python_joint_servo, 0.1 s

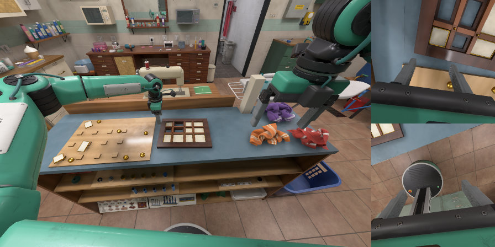R joints 120 54 -83 126 -56 104 -103, 385 -219 315, 0 0 -100, 0 -100 0, 110. L joints 100 33 -108 86 -81 78 -32, 664 188 66, 0 0 -100, -99 -13 0, 67. Torso joints 596. Base. Camera 138 4 531, 72 5 -69, 6 -100 0
right.servo_j([2.095, 0.943, -1.441, 2.198, -0.982, 1.816, -1.791])
right.gripper.move(0.110)
left.servo_j([1.744, 0.582, -1.887, 1.493, -1.407, 1.360, -0.564])
left.gripper.move(0.067)
torso.move(0.596)
base.move(0.000, 0.000, 0.000)

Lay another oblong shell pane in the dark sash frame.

left.servo_j([1.757, 0.691, -1.891, 1.522, -1.416, 1.375, -0.571])
